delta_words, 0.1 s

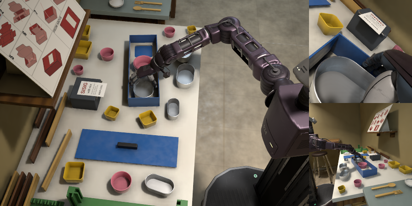R -48 1150 973, -7 99 -9, -100 -7 -1, 81, tips 12 -15 101, 17 93 102, 4 93 104, -11 94 100, -23 89 85. Base. Camera 1196, 0 79 61, 100 0 0

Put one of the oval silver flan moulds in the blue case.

R up 4t501508502i500497501m499498500r500498501l500501499 B500500500
